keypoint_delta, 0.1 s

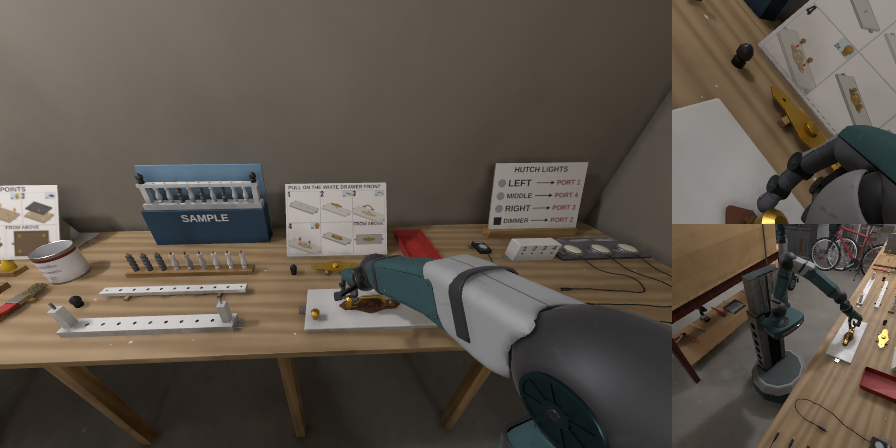R 42 545 469, 0 100 0, -27 0 96, 3, tips 2 33 124, 28 60 125, 7 43 71. Base. Head 12 31. Camera 1451, 0 52 86, 100 0 0

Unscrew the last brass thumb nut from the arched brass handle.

R500501501501500495499500504t497498500i503502500m500500500 B500500500 E500501
